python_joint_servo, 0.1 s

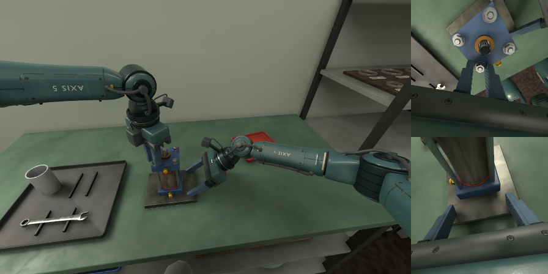R joints 66 35 -86 84 -63 43 -64, 493 -12 29, 0 79 -62, 100 -1 0, 85. L joints 110 24 -109 93 -72 79 16, 470 81 165, 0 1 -100, -75 -66 -1, 20. Torso joints 409. Base. Camera 113 -11 500, 79 -10 -61, -13 -99 0
right.servo_j([1.149, 0.605, -1.507, 1.463, -1.093, 0.759, -1.113])
right.gripper.move(0.085)
left.servo_j([1.915, 0.412, -1.908, 1.620, -1.262, 1.385, 0.274])
left.gripper.move(0.020)
torso.move(0.409)
base.move(0.000, 0.000, 0.000)

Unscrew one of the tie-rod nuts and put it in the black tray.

right.servo_j([1.142, 0.594, -1.524, 1.444, -1.106, 0.764, -1.110])
left.servo_j([1.884, 0.420, -1.874, 1.614, -1.285, 1.405, -0.265])
